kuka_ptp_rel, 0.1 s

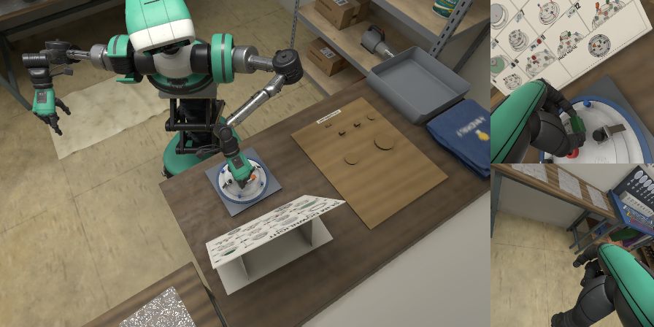R joints 122 105 -69 129 -85 87 -155, 398 -382 1013, 0 0 -100, 100 1 0, 55, tips 15 -1 125, 15 94 125, 6 43 74, -10 40 66, -22 39 60. L joints -36 125 51 113 69 -76 92, 571 273 870, -2 2 -100, -83 -55 0, 14, tips 15 -26 124, 15 -66 126, 7 -45 65, -10 -42 57, -22 -41 52. Torso joints 133. Base. Camera 1064 339 1870, -50 -4 -87, -2 100 -3

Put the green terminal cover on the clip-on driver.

R: GRIP(54.5)
L: GRIP(15.0)
L: SET_index({index_x -0.2, index_y -1.7, index_z 0.0})
